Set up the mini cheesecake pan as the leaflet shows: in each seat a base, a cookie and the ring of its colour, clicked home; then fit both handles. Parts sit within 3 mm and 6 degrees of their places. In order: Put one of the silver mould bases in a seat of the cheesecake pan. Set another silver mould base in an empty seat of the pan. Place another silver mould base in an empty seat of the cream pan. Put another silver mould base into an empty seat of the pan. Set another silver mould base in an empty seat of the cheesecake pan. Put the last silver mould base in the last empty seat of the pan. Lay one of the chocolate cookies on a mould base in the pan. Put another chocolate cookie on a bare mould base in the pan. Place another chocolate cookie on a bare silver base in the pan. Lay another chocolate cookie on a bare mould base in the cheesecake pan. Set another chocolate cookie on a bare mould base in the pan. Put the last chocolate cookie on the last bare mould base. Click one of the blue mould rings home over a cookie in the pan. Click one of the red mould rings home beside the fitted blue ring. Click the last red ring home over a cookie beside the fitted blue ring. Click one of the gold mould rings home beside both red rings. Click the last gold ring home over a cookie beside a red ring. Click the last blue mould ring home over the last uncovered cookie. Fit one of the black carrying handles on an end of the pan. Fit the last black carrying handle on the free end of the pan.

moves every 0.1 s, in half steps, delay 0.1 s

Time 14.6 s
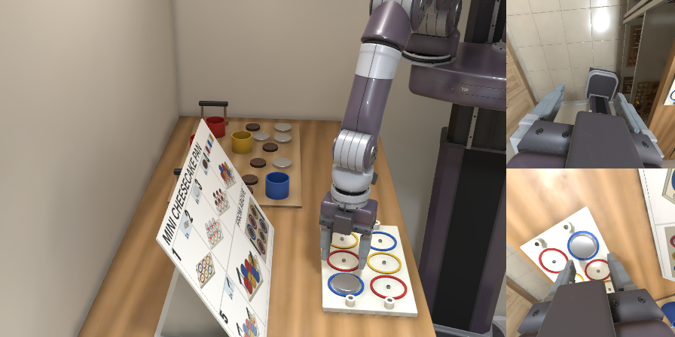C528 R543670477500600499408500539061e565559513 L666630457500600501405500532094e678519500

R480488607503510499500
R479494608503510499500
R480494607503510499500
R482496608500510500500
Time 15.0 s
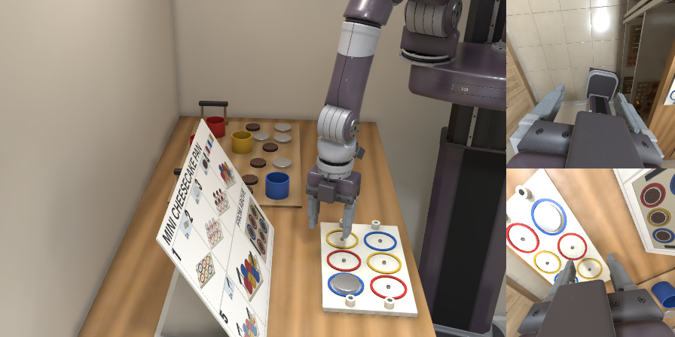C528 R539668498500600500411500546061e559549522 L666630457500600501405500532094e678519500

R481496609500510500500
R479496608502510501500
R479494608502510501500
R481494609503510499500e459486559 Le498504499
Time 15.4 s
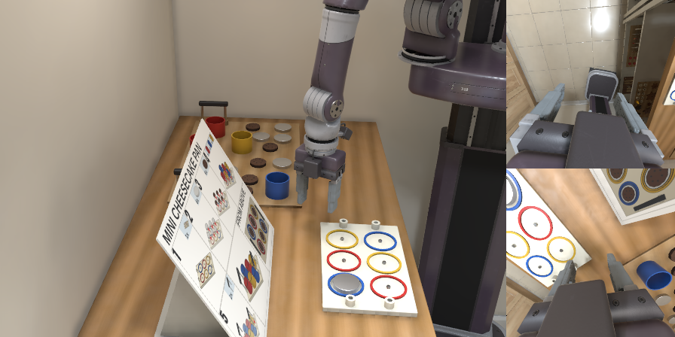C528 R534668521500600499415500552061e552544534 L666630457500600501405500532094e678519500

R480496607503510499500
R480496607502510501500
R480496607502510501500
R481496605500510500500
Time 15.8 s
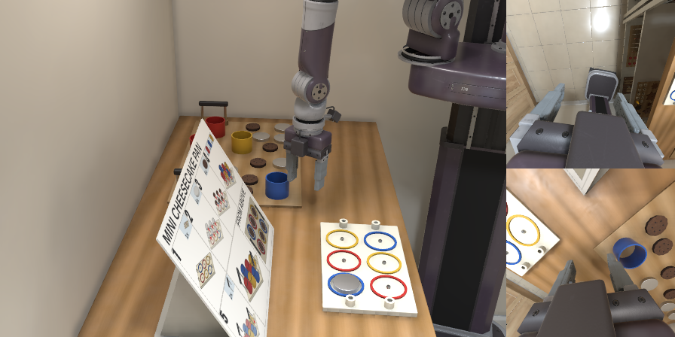C528 R530667543500600500419500559061e544541548 L666630457500600501405500532094e678519500

R479494606500510500500
R477494607500510500500
R477496607500510500500
R477496607500510500500
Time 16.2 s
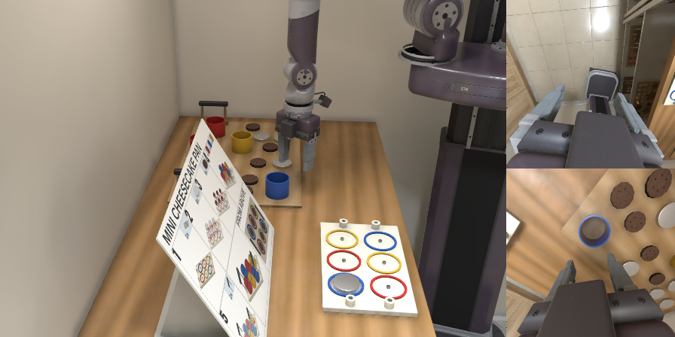C528 R526666566500600500424500564061e537540565 L666630457500600501405500532094e678519500

R477494604500510500500
R478498596500510500500
R481504583500508500500
R487510561500506500500
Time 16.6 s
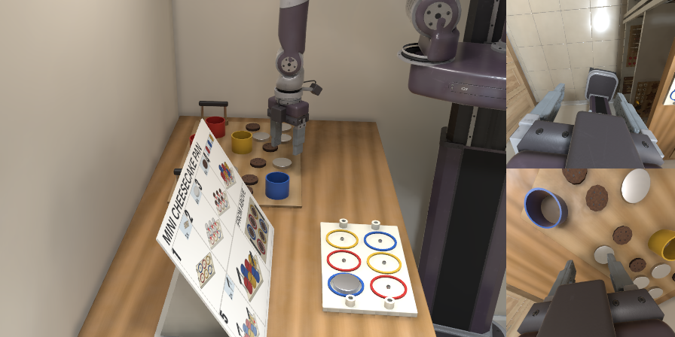C528 R522667586500600500428500570061e535540583 L666630457500600501405500532094e678519500

R494514539
R498514518502502501500
R500508507
hold
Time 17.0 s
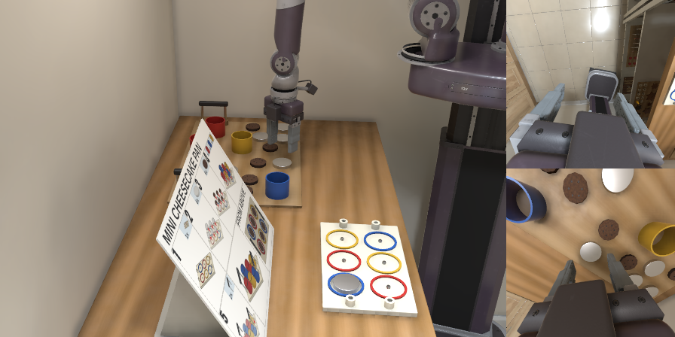C528 R520669593500600500430500571061e534544590 L666630457500600501405500532094e678519500

hold
hold
hold
hold
R503498499
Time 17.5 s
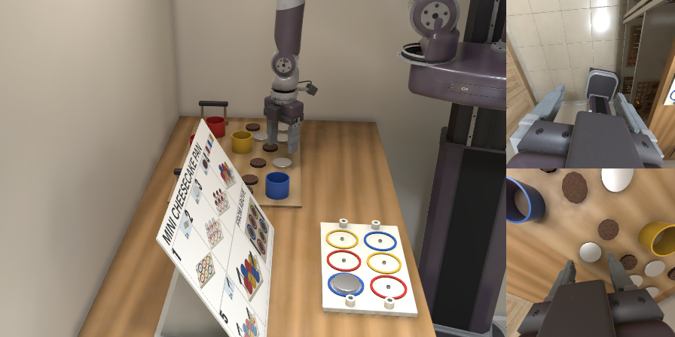C528 R520670593500600500430500572061e534544591 L666630457500600501405500532094e678519500

hold
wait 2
R504518501
R506536502
R503542502
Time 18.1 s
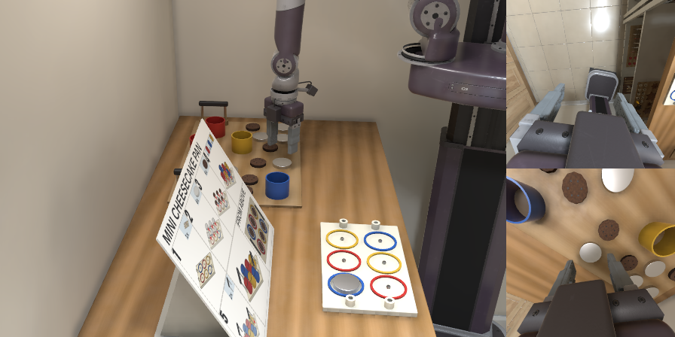C528 R520671593500600500430500572061e533545591 L666630457500600501405500532094e678519500

R502538501
R502530501
R503520499
R503510499
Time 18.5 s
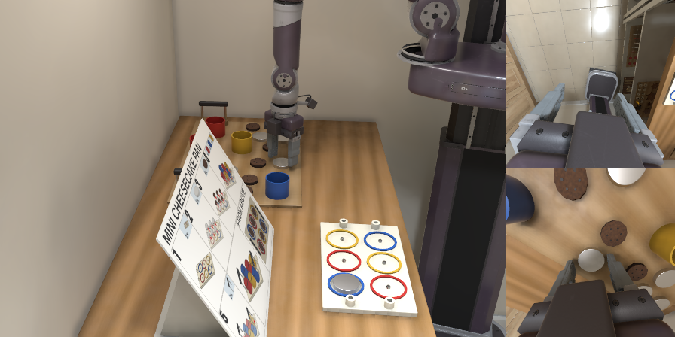C528 R520680593500600500430500571061e531554591 L666630457500600501405500532094e678519500

R502504501
hold
hold
hold
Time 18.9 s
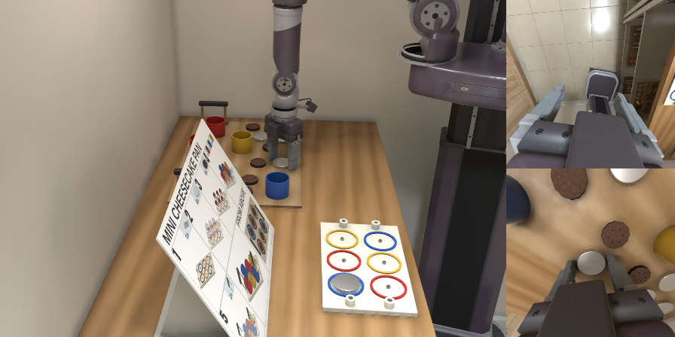C528 R520682593500600500430500572061e530555591 L666630457500600501405500532094e678519500

R502498501500500500485
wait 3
R503498499500500500494
hold
hold
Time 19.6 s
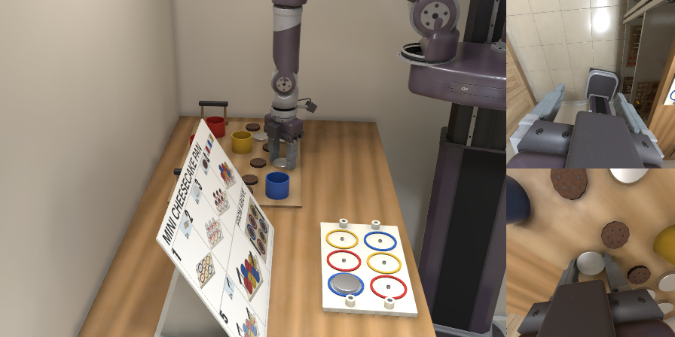C528 R520682593500600500430500572049e530555591 L666630457500600501405500532094e678519500

hold
R503486502
R504472501
R505454492e503456492 Le500502500
R510442478
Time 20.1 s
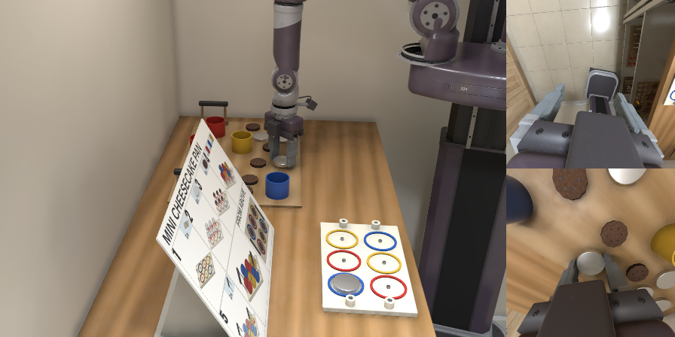C528 R520679593500600500430500572049e531553591 L666630457500600501405500532094e678519500

R520446448
R531462420
R539480401500500500500
R542494396
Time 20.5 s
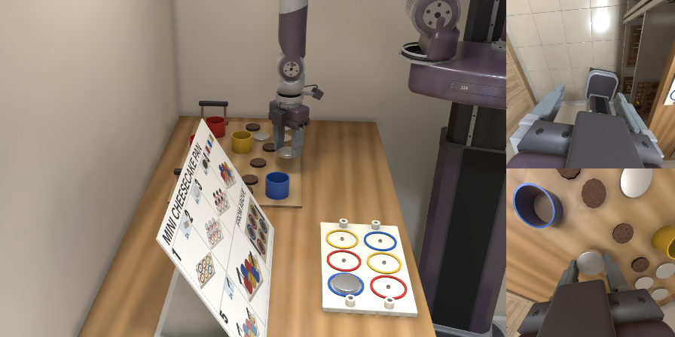C528 R524669583500600500430500572049e534542582 L666630457500600501405500532094e678519500

R542502396
R538502398
R539500397
R539500397
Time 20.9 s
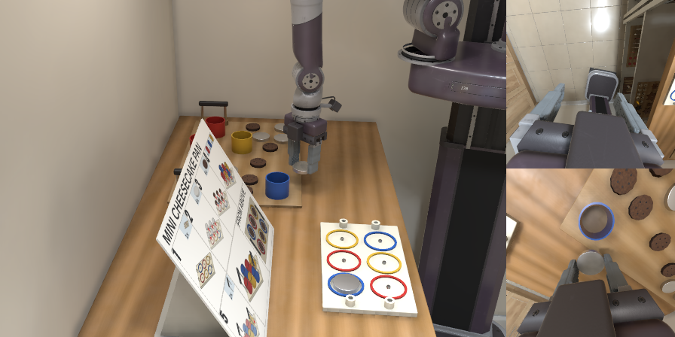C528 R532669561500600501430499572049e537542561 L666630457501600501405500532094e678519500

R540502395
R539504397
R538502395
R536502397
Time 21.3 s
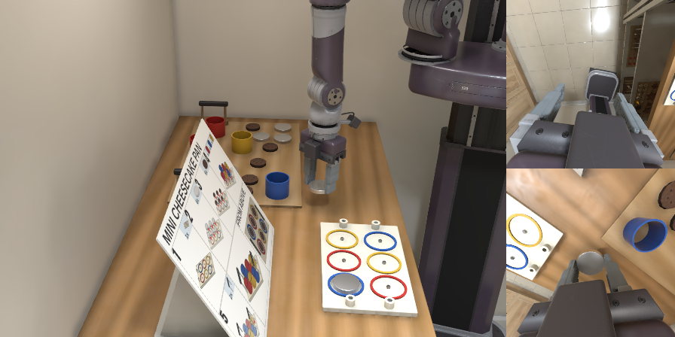C528 R540670538500600501430499572049e546543541 L666630457500600501405500532094e678519500

R536500394
R534500390
R535500392
R537502393
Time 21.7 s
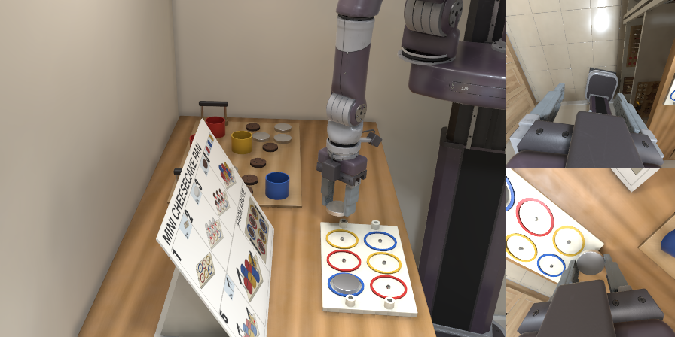C528 R547670516500600500430500572049e556545526 L666630457500600501405500532094e678519500

R540502395
R539502394
R540502392
R539504394
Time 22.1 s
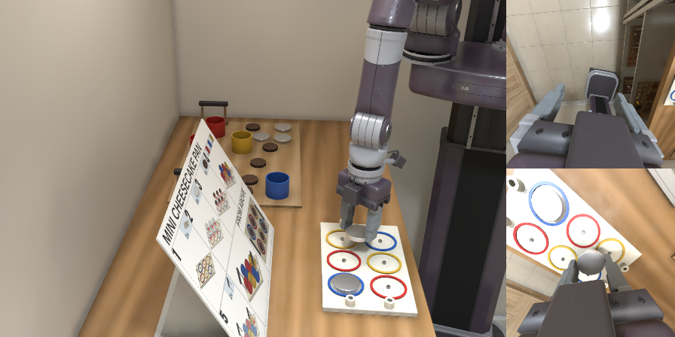C528 R555671494500600501430499572049e568549515 L666630457500600501405500532094e678519500

R537506400
R532510411
R525516433
R517520459
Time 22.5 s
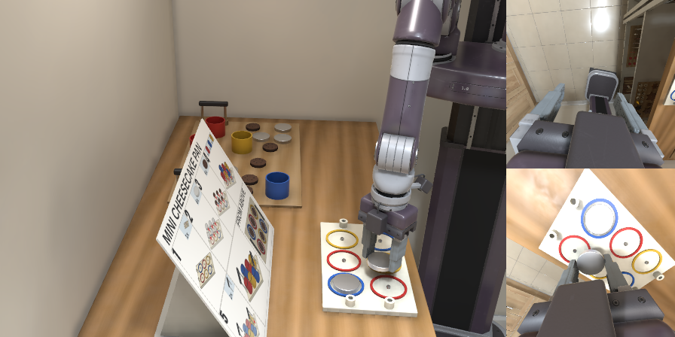C528 R562673473500600501430499572049e576557508 L666630457500600501405500532094e678519500

R509520479
R503514495
R500506500
hold
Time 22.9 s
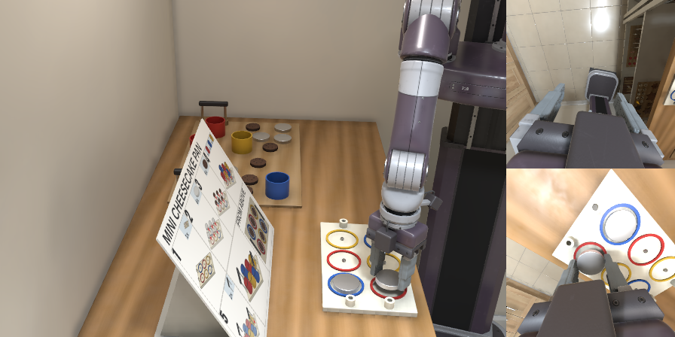C528 R564677467500600500430500572049e578563505 L666630457500600501405500532094e678519500

hold
hold
hold
R501498503
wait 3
R499498502
hold
hold
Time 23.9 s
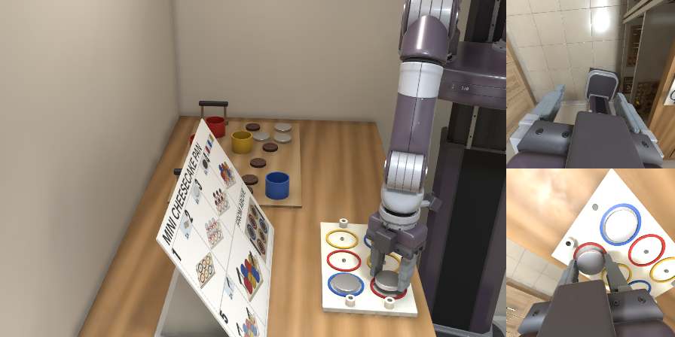C528 R564677467500600500430500572049e578563505 L666630457500600501405500532094e678519500

R501498503
hold
R502502504
R503508502
R500510500
R497508498
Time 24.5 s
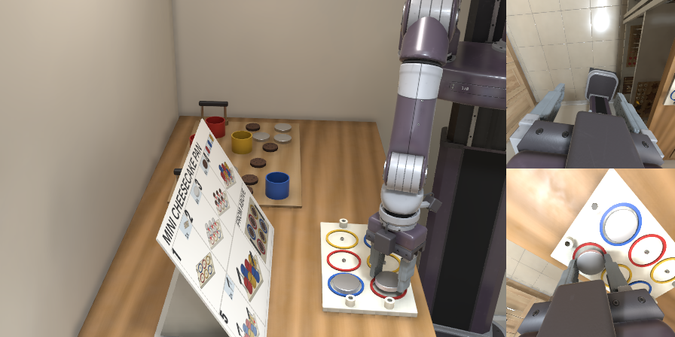C528 R564678467500600500430500572049e578564505 L666630457500600501405500532094e678519500

R497508501
R501508503
R501508503
hold
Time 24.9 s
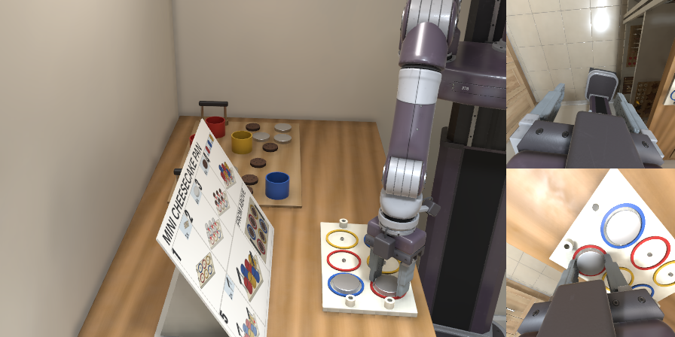C528 R564680467500600500430500572049e577566505 L667630457500600501405500532094e678519500

hold
R499500502500500500512
R499498502
hold
